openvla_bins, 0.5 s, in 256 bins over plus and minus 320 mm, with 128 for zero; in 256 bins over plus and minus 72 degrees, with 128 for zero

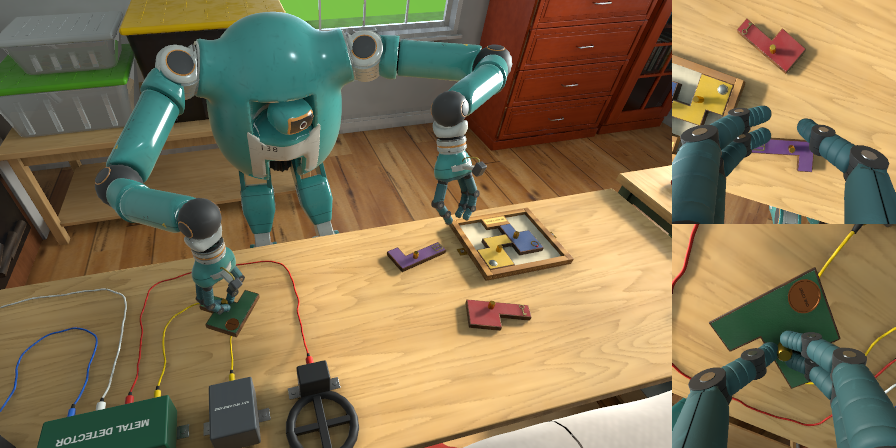R -235 164 886, 0 74 68, -66 51 -55, 3, tips 0 -13 145, 12 5 145, -12 8 146. L 269 -20 945, 16 92 36, -86 31 -41, 24, tips 0 21 145, 12 -20 146, -12 -20 146. Base. Camera 1537, 1 -74 -67

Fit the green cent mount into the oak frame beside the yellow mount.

128 128 128 128 128 128 0 128 128 128 128 128 128 128 128 128 128 128 128 128 128 128 48 128 128 128 128 128 128 128 128 128 129 155 131
